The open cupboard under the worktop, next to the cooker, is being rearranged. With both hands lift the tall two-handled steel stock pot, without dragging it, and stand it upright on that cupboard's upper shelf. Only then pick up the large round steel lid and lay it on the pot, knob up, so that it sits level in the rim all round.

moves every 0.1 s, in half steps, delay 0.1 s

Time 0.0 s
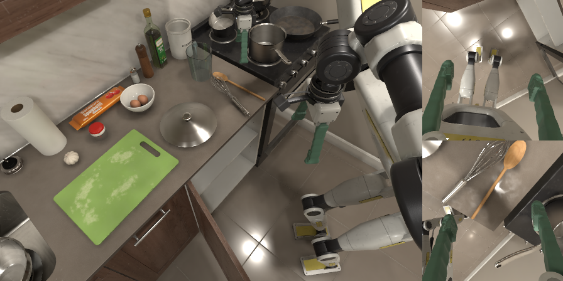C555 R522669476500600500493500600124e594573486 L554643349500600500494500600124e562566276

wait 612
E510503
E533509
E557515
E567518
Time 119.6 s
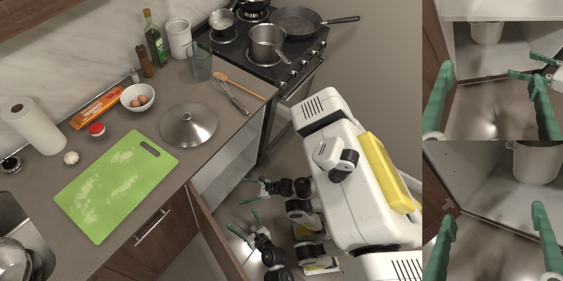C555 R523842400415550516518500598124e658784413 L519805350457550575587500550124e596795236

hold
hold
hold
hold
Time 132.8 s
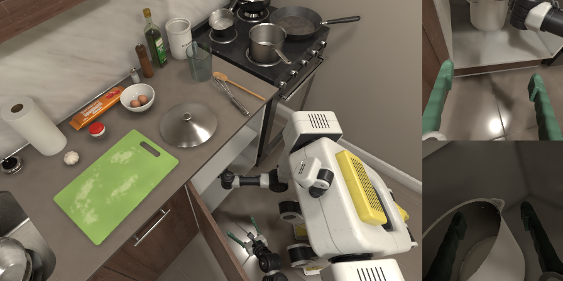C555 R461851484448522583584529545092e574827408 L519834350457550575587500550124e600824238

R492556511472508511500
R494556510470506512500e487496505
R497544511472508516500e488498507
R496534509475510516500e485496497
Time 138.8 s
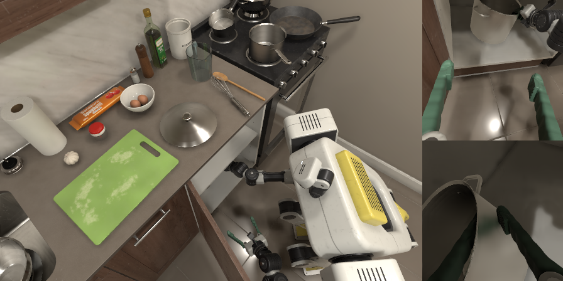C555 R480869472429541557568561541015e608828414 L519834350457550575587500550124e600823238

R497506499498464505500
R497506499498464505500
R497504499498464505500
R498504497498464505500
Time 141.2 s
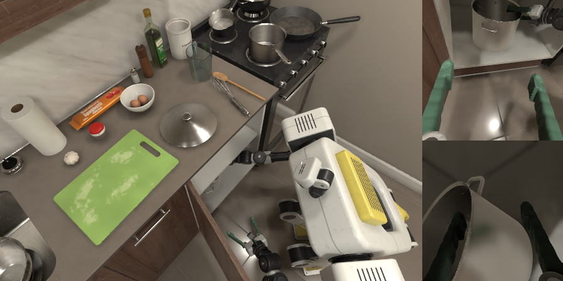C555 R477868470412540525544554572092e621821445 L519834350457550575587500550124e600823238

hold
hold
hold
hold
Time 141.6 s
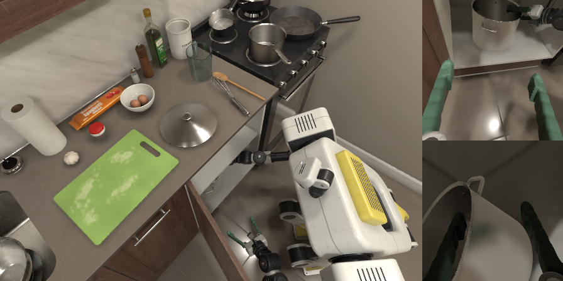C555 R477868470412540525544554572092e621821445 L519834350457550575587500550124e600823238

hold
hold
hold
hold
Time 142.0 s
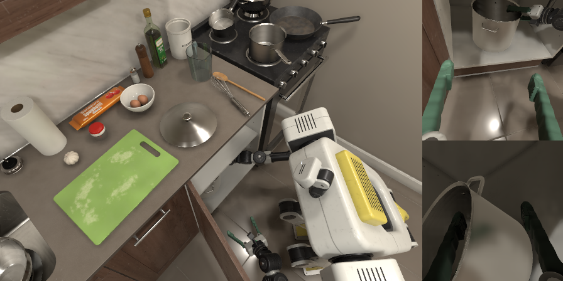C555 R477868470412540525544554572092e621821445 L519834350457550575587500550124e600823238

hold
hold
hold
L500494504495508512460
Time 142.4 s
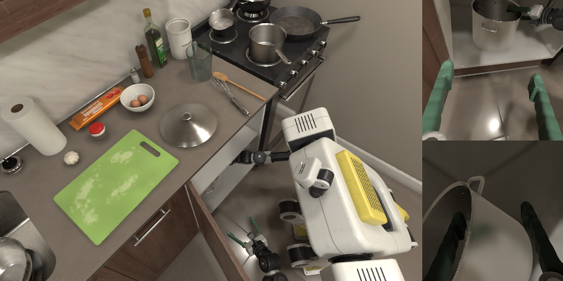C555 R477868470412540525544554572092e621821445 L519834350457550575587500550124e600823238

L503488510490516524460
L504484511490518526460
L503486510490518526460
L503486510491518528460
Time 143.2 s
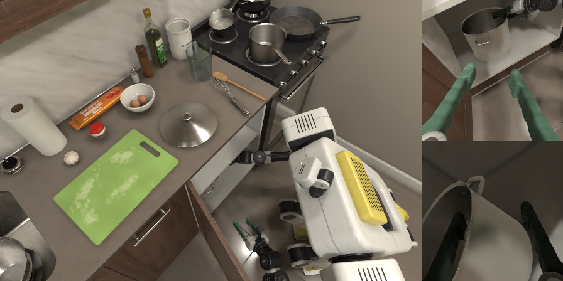C555 R477868470412540525544554572092e621821445 L520829354458545579588540524056e598823237

L500488512491516528500
L501490513491516528500
L498492513489516529500
L496494514489516529500
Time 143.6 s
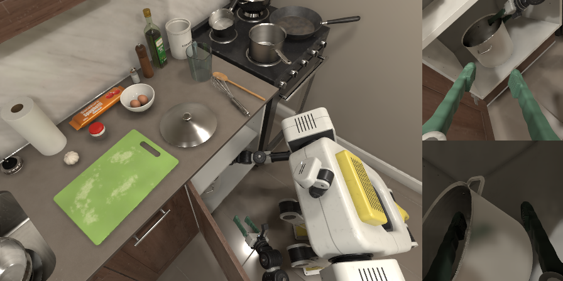C555 R477868470412540525544554572092e621821445 L520827357458542581579560510056e597823238

L496496514491516528500
L495498516491514528500
L494498517489514529500
L492498518489514529500
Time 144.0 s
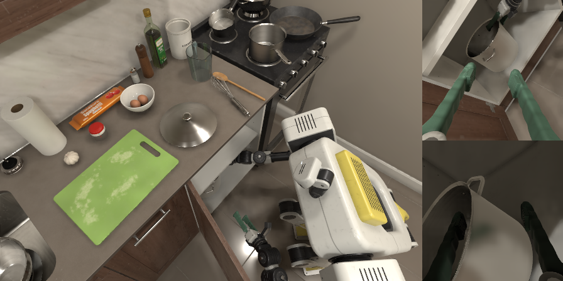C555 R477868470412540525544554572092e621821445 L519826360459539582564577496056e595824239

L490502519489514529500
L488506523489514529500
L486508524489514529500
L482512526487512530500
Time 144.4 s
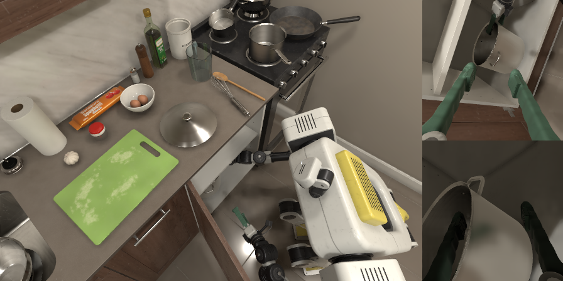C555 R477868470412540525544554572092e621821445 L517826365459537583544588482056e593824242

L478514531487512530500
L471522539487512530500
L463532544486512528500
L456544552486510524500
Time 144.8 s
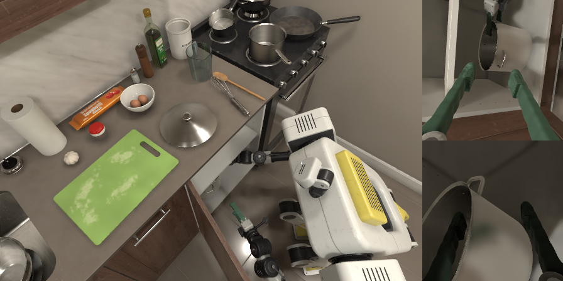C555 R477868470412540525544554572092e621821445 L511830373459536584520593470056e589825247

L450552558487506521500
L447556560489502513500
L446560558490500503500
L445562556492496493500
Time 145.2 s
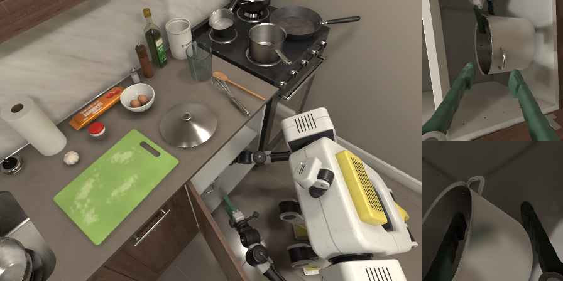C555 R477868470412540525544554572092e621821445 L500842385458538582506592461056e580826259

L447564557493494488500
L447566557496492481500
L451562551497490479500
L471538530498492485500
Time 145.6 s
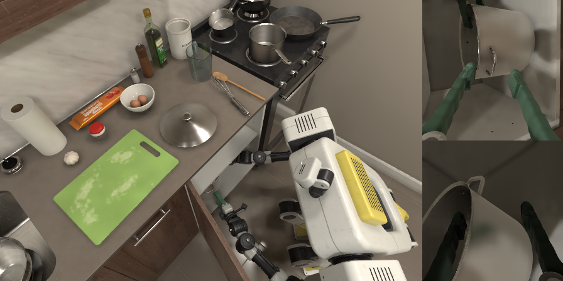C555 R477868470412540525544554572092e621821445 L488856398459545579517589458056e570824275

hold
hold
hold
hold
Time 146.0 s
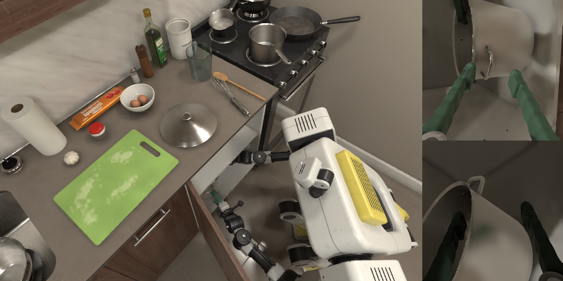C555 R477868470412540525544554572093e621821445 L486859400459547578522588458056e568822281

hold
hold
hold
hold
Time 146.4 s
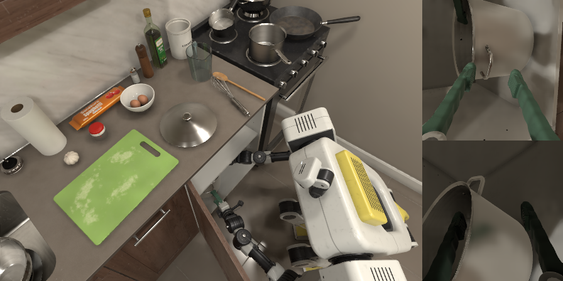C555 R477868470412540525544554572092e621821445 L486859400459547578522588458056e568822281

hold
hold
hold
hold
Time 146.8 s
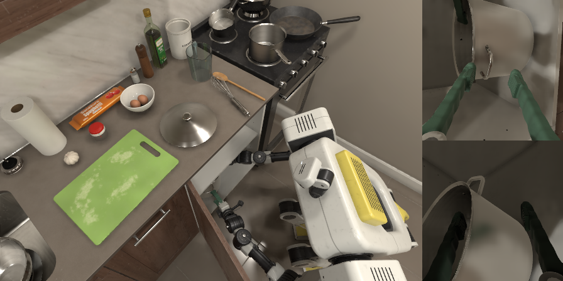C555 R477868470412540525544554572092e621821445 L486859400459547578522588458056e568822281

hold
hold
hold
hold
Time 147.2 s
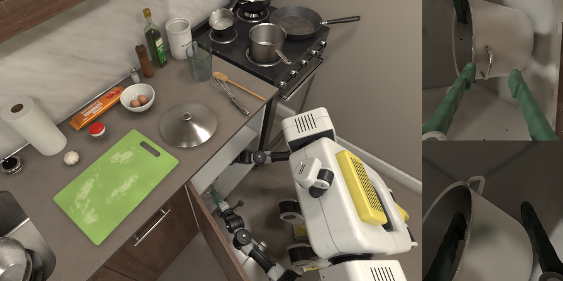C555 R477868470412540525544554572092e621821445 L486859400459547578522588458056e568822281

hold
hold
hold
hold
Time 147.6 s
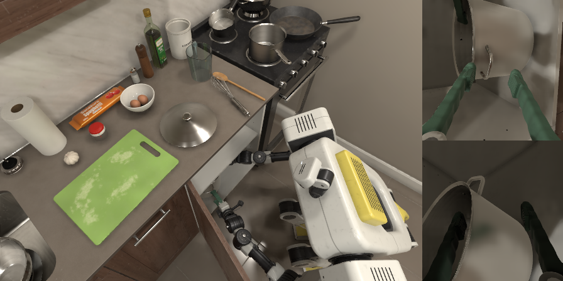C555 R477868470412540525544554572092e621821445 L486859400459547578522588458056e568822281

hold
hold
hold
hold
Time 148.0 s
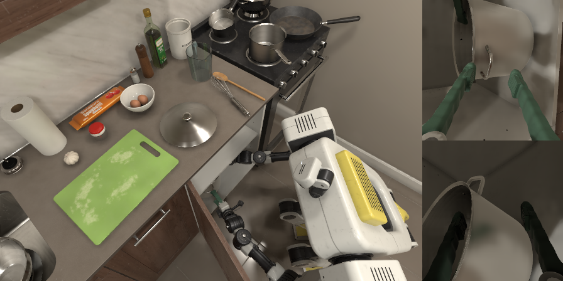C555 R477868470412540525544554572092e621821445 L486859400459547578522588458056e568822281

hold
hold
hold
hold
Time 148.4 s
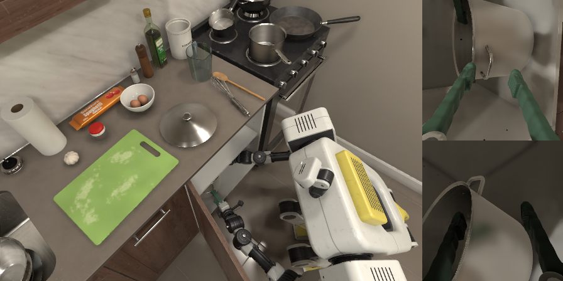C555 R477868470412540525544554572092e621821445 L486859400459547578522588458056e568822281

hold
hold
hold
hold
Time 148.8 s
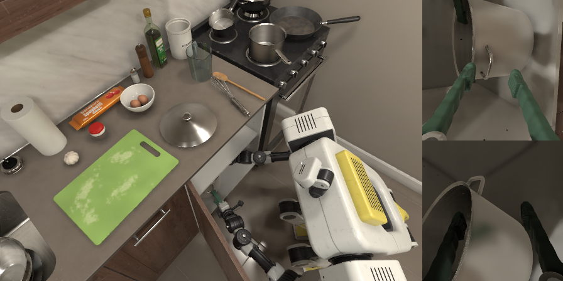C555 R477868470412540525544554572092e621821445 L486859400459547578522588458056e568822281

hold
hold
hold
hold
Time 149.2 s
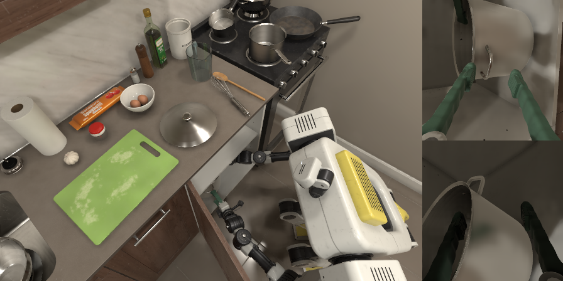C555 R477868470412540525544554572092e621821445 L486859400459547578522588458056e568822281

hold
hold
hold
hold
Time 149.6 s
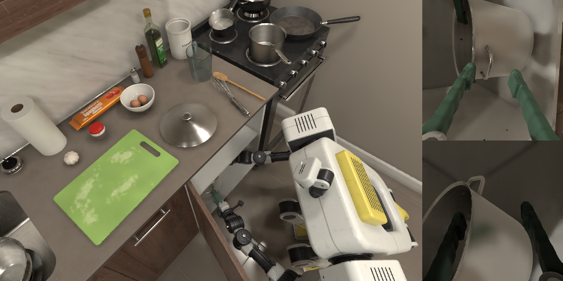C555 R477868470412540525544554572092e621821445 L486859400459547578522588458056e568822281

hold
hold
hold
hold
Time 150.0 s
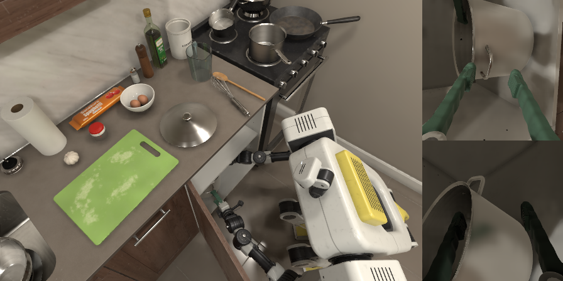C555 R477868470412540525544554572092e621821445 L486859400459547578522588458056e568822281

hold
hold
hold
hold
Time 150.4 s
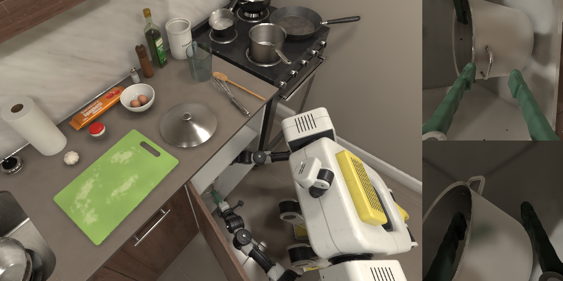C555 R477868470412540525544554572092e621821445 L486859400459547578522588458056e568822281

hold
hold
hold
hold
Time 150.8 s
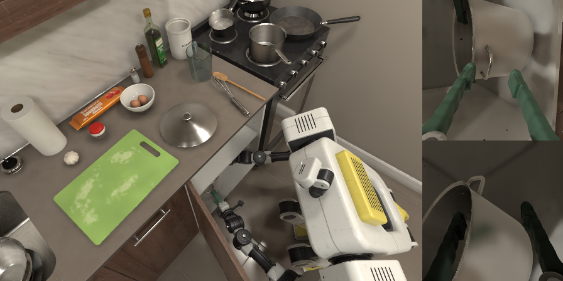C555 R477868470412540525544554572092e621821445 L486859400459547578522588458056e568822281

hold
hold
hold
hold
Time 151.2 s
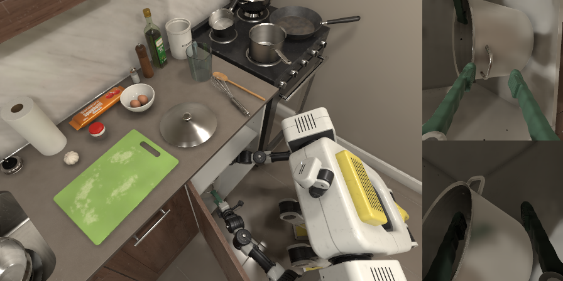C555 R477868470412540525544554572092e621821445 L486859400459547578522588458056e568822281

R502506499499500503500 L492506509
R500506500497502502500 L482512517
R499506498497502502500 L480514521
R497504499497504502500 L480514521
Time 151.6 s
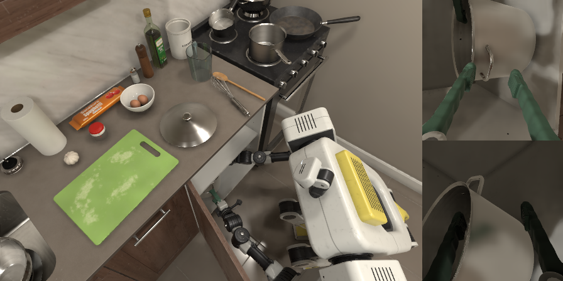C555 R477869470412540525545556570092e621821444 L483861403459547578522588458056e566821283

R496502497496504500500 L482514521
R496500497494504501500 L481514520500500500500
R497498499494506501500 L481514520
R497500499494506501500 L483512519
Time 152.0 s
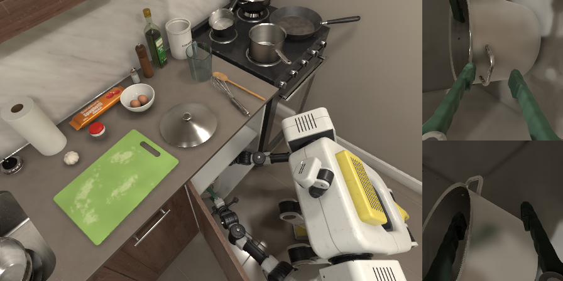C555 R477869470412540526547559566092e620822442 L479864408459547578522588458056e562819288

L489506513
L497502502500500500500
L499500498
hold
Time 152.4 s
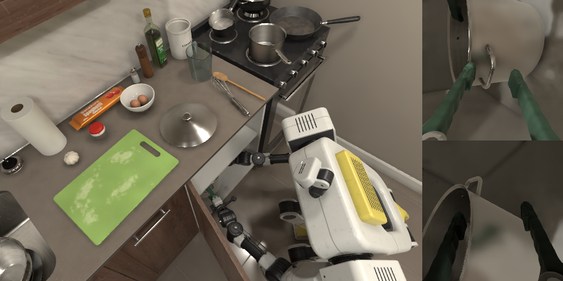C555 R476869470413541527548561564092e619822441 L477865409459547578522588459056e559817292

hold
hold
R500500500500500500460 L500500500500500500460
R500500500500500500460 L501500502500500500460
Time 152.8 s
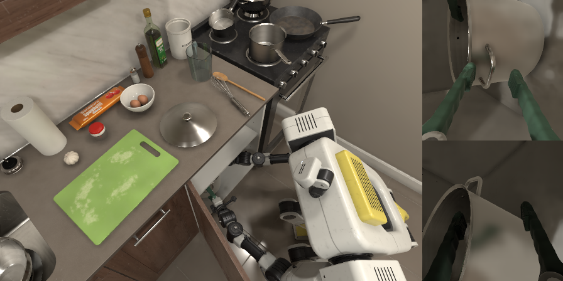C555 R476869470413541527548561564092e619822441 L477865409459547578522588459056e559817292

R500500500500500500460 L501500502500500500460
R500500500500500500460 L500500500
R500500500500500500460 L500500500500500500460
R500500500500500500460 L500500500500500500466
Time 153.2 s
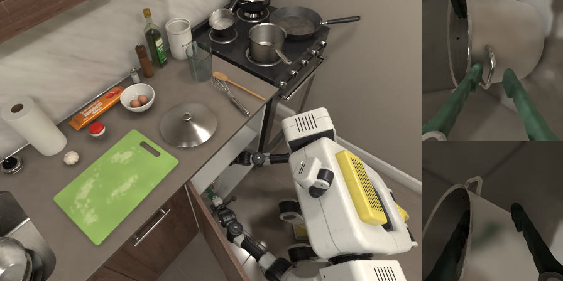C555 R476869470413541527548561564055e619822441 L477865410459547578522588459027e559817292

R500500500500500500460
R501502502500500500466
hold
hold
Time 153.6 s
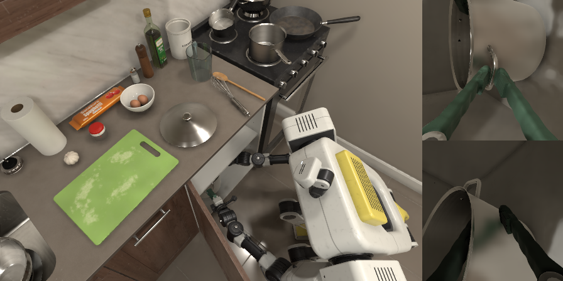C555 R476869470414542529550559563022e619823440 L478864410459546579521589458008e559817292

hold
hold
hold
hold
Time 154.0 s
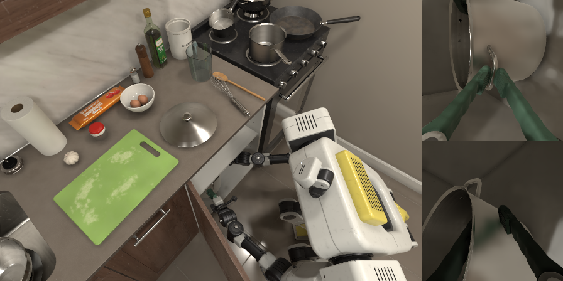C555 R476868470414542529550557565021e619823441 L478865410459546579520589458007e559816292

hold
hold
hold
hold
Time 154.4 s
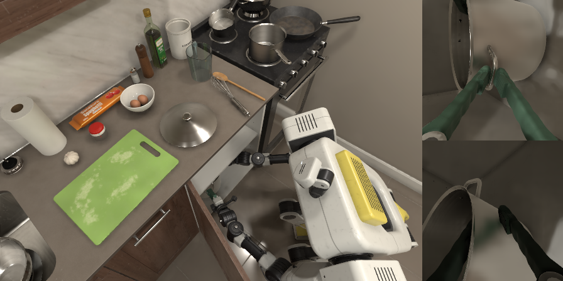C555 R476868470414542529550557565020e619823441 L478865410459546579520589458007e559816292

hold
hold
hold
hold
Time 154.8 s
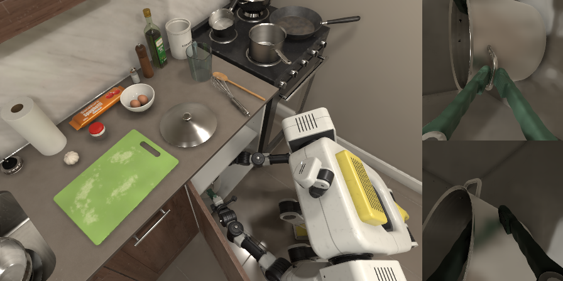C555 R476868470414542529550557565020e619823441 L478865410459546579520589458007e559816292

hold
hold
hold
hold
